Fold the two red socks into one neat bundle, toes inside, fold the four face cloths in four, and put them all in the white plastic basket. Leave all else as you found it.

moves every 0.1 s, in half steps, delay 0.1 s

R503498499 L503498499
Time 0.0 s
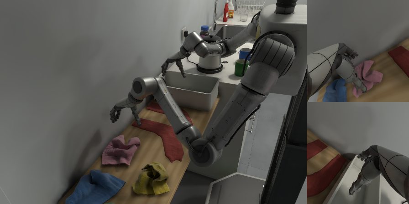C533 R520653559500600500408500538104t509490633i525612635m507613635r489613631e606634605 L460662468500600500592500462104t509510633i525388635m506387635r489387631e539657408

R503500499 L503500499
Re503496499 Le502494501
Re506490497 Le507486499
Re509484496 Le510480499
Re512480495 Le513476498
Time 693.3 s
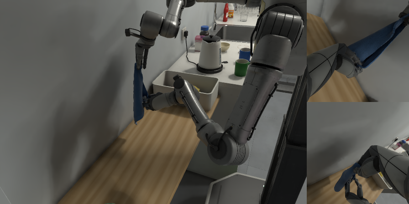C533 R476608495482597487483510598000t518547633i518563636m506557634r489555631e535544551 L484653500453534582582482554012t516463634i524435635m506435635r489437631e552638390

Rt503529485 Lt500501500m500497500
Rt503529485 L503498499t500501500i500497500r500496500
Rt503529485 L506498494i500498500
Rt503529485 L510498490t500501500i500499500
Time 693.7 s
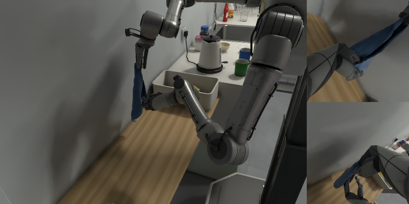C533 R476608495481597487483510598000t518547633i518563636m506557634r489555631e535544551 L484653500453534582582482554021t516468634i525431635m507430635r489431631e553638389

Rt503529485 L514498483
Rt503529485 L517498477
Rt503529485 L521498470
Rt503529485 L525498466
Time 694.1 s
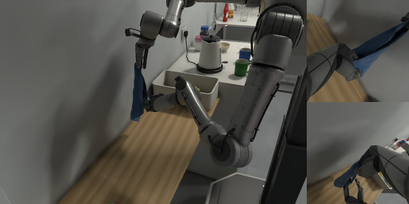C533 R476608495482597487483510598000t518547633i518563636m506557634r489555631e535544551 L486653496453534582582482554022t515469634i525430635m507430635r489430631e555637384

Rt503529485 L528498461
Rt503529485 L530498457
R505498503497496501500t503529485 L530498457500502500500
R507498504497492501500t503529485 L529496456500506500500
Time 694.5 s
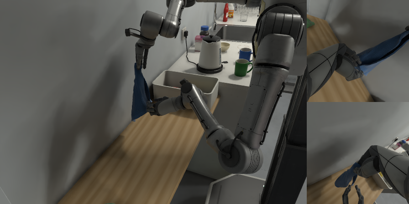C533 R476608495482597487483510598000t518547633i518563636m506557634r489555631e535544552 L491653487453534582582482554022t515469634i525430635m507430635r489430631e561634375

R507498504500488500500t503529485 L528496458499510502500
R508498502501484498500t503529485 L523496458499510502500
R508496502500478500500t503529485 L516496459500510500500
R510496503500474500500t503529485 L506496460500512500500
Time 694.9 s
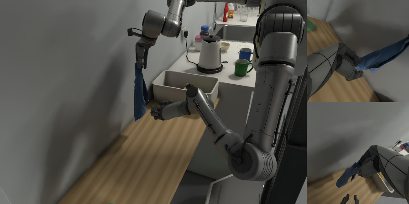C533 R477608496483597485473510596000t518547633i518563636m506557634r489555631e536543555 L496653478458534584585483549022t515469634i525430635m507430635r489430631e563627363

R513498505500470500500t503529485 L499496461499512502500
R512498507500468500500t503529485 L494496458500514500500
R513498505503466499500t503529485 L490496456500516500500
R511496504503466499500t503529485e510488528 L489496453500518500500e472422451
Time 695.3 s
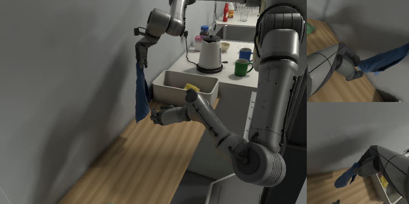C533 R479608496487598482453510588000t518547633i518563636m506557634r489555631e538542562 L496652469467534588590483541022t515469634i525430635m507430635r489430631e560615353

R512498502500466500500t503529485e510488528 L488496452499518502500e463416455
R511496504500466500500t503529485 L487496454499518502500e459414462
R513498505500466500500t503529485 L486496458500518500500e463420468
R512496507500464500500t503529485 L488494464500518500500e468428475
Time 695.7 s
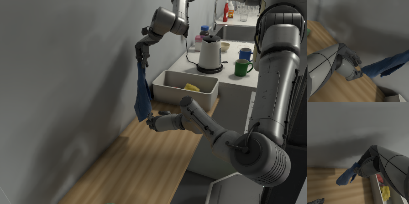C533 R481608496492598481433509573000t518547633i518563636m506557634r489555631e540540568 L493652459478534592594483529022t515469634i525430635m507430635r489430631e553597344

R512498507502466501500t503529485 L490496469499518502500e475442484
R511496504502466501500t503529485 L492496477499518502500e481456489
R512496502500466500500t503529485 L493498484500516500500e485468494
R512498502500466500500t503529485 L495498488500516500500e486474497
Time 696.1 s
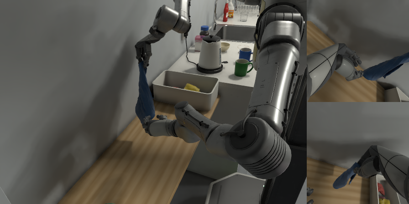C533 R483608497497598481416508554000t518547633i518563636m506557634r489555631e543539574 L491651454490534594597484516022t515469634i525430635m507430635r489430631e549588341

R511496504502466501500t503529485 L496496491499516502500e488478498
R513498505502466501500t503529485 L496498491499516502500e487482499
R511496504500466500500t503529485 L495496493500516500500
R512498502500466500500t503529485 L495496493500516500500
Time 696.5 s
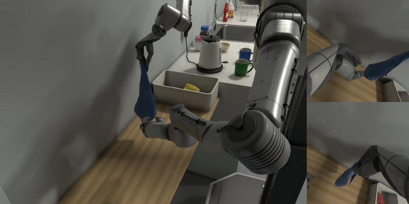C533 R485608497501598482406507532000t518547633i518563636m506557634r489555631e546539580 L490651452501534594599484505022t515469634i525430635m507430635r489430631e547583341

R512498502502464501500t503529485 L497496494500516500500
R514498503502464501500t503529485 L497498494500514500500
R513496505500466500500t503529485 L494498494499514502500
R511496504499466502500t503529485 L495498497499514502500
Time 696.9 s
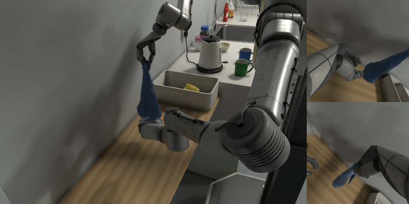C533 R488607498506599484400507507000t518548633i518563636m506557634r489555631e549539585 L488651450512534593598484494022t515469634i525430635m507430635r489430631e547583340

R511496504499466502500t503529485 L495498497499516502500
R512498502502466501500t503529485 L493498496500516500500
R512498502502466501500t503529485e509488512 L493498496500514500500
R512496502499466502500t503529485e510486510 L493496496502514501500e506522506
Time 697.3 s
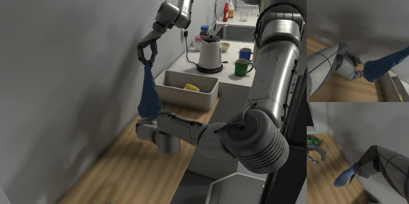C533 R490607498509599487402506482000t518548633i518563636m506557634r489555631e552537588 L487651449522534591597484482022t515469634i525430635m507430635r489430631e548585341

R512496502499466502500t503529485 L494496499501514503500e505526507
R513498505499466502500t503529485 L496498500499514502500
R514498503500466500500t503529485 L493498501500514500500
R513496505500466500500t503529485 L492498502500514500500
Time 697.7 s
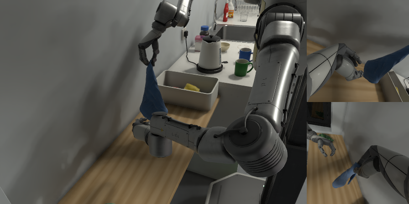C533 R492607499511599489409505458000t518548633i518563636m506557634r489555631e554535591 L486651448531534589595485472022t515469634i525430635m507430635r489430631e548589342

R512496502501466503500t503529485 L492498502500514500500
R512496502501466503500t503529485 L492496502499514502500
R514498503499466502500t503529485 L492496502499514502500
R514498503499466502500t503529485 L492496502500512500500
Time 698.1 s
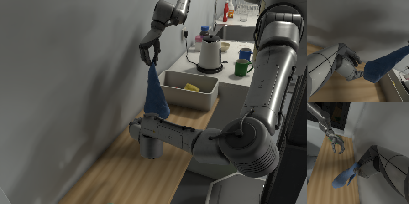C533 R494607499512599493422504437000t518548633i518563636m506557634r489555631e555531591 L484651449540534585592485463022t515469634i525430635m507430635r489430631e546592345

R514498503502466501500t503529485e497480489 L493498505500512500500
R512496502502470501500t503529485e495484488 L493498505500512500500
R509496500500482500500t503529485e494494490
Rt503529485
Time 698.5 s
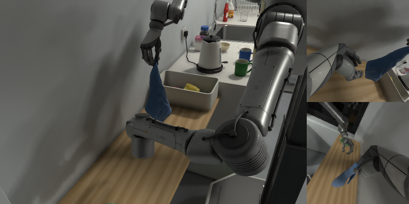C533 R496607499512599495438504422000t518548633i518563636m506557634r489555631e555528590 L482651449547534581588485455022t515469634i525430635m507430635r489430631e543594348

Rt503529485 L504498502
Rt503529485
Rt503529485
R504500502t503529485
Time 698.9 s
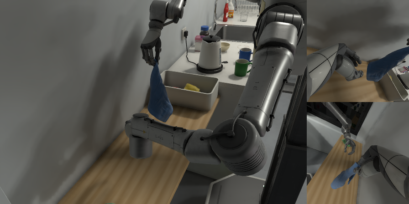C533 R496607500512599495439504421000t518548633i518563636m506557634r489555631e555528590 L482651449547534581588485455022t515469634i525430635m507430635r489430631e543594348

Rt503529485
Rt503529485
Rt503529485
Rt503529485
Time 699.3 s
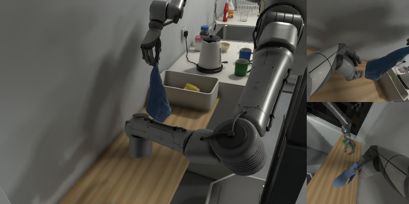C533 R496607500512599495439504421000t518548633i518563636m506557634r489555631e555528590 L482651449547534581588485455022t515469634i525430635m507430635r489430631e543594348

R504498502500498500500t503529485
R504498500500488500500t503529485 L503498504501502503500
R505498498502476501500t503529485 L502498505501506503500
R507498499502468501500t503529485 L501498507501506503500
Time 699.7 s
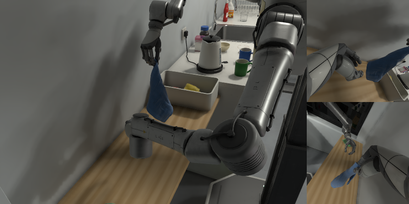C533 R496607500513599496443504418000t518548633i518563636m506557634r489555631e554529589 L482651449548534581588486454022t515469634i525430635m507430635r489430631e543595348

R507500499502464501500t503529485 L500498509500506500500
R507500499502464501500t503529485 L501498510500506500500
R507498499500464500500t503529485e486526488 L502498508500506500500
R510498499500466500500t503529485 L502498508500506500500
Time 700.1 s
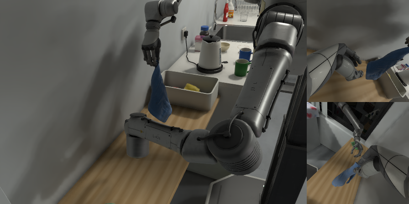C533 R496607499512599501463505407000t518548633i518563636m506557634r489555631e553533588 L481651451551534579586486450022t515469634i525430635m507430635r489430631e541596350

R508496498502466501500t503529485 L502498508
R507498499503466499500t503529485 L502498508499504502500
R507500499503464499500t503529485 L501498507499506502500
R507500499502464501500t503529485 L501498507500506500500
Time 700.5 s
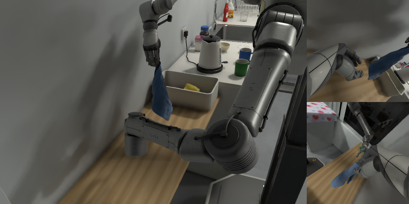C533 R498607499512599504487506401000t518548633i518563636m506557634r489555631e550538586 L482651452554534577584487448022t515469634i525430635m507430635r489430631e540597351

R508500498502466501500t503529485 L500498509500506500500
R509498500504466502500t503529485 L502498508500506500500
R509498500504466502500t503529485e481508469 L502498508500506500500
R509498500502466501500t503529485e482508470 L502500508500506500500
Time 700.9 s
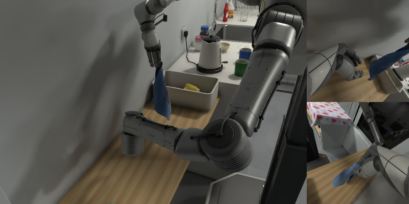C533 R498607499509599509516508402000t518548633i518563636m506557634r489555631e546542580 L481651454558534574581486443022t515469634i525430635m507430635r489430631e538598354

R508498498502466501500t503529485e480510466 L502498508
R507498499502466501500t503529485 L501498510499504502500
R510500499502464501500t503529485 L501498510499506502500
R509500500502464501500t503529485 L502498508500506500500
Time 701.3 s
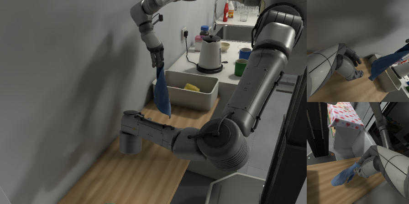C533 R499607499505599512539509409000t518548633i518563636m506557634r489555631e543544575 L481652455560534572579487440022t515469634i525430635m507430635r489430631e536599355

R507498499502466501500t503529485 L502498508500506500500
R507498499504466502500t503529485 L501498507500506500500
R509500500504466502500t503529485e486502467 L501498507500506500500
R509498500501466503500t503529485e487498470 L502498508500506500500
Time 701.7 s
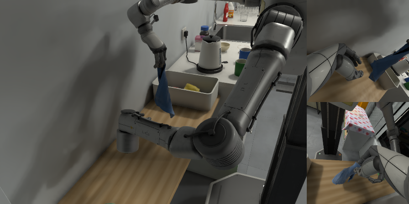C533 R500608498501599514561511422000t518548633i518563636m506557634r489555631e541545570 L481652456563534570576487437022t515469634i525430635m507430635r489430631e534600357

R509498500501466503500t503529485 L502498508
R511498501501466503500t503529485 L501496510499504502500
R511500501502464501500t503529485 L501498510499506502500
R509500500502464501500t503529485 L502498508500506500500
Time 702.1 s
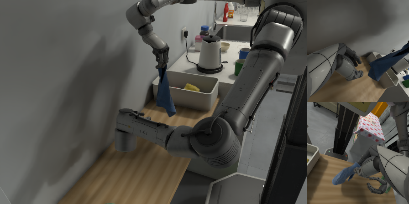C533 R501608498496599514579512439000t518548633i518563636m506557634r489555631e539545566 L481652458566534567574487434022t515469634i525430635m507430635r489430631e532601359

R507500499501466503500t503529485 L502500508500506500500
R509498500501466503500t503529485 L502498508500506500500
R509498500501466503500t503529485e491496475 L502498508500506500500
R509498500501466503500t503529485e491496475 L502498508500506500500
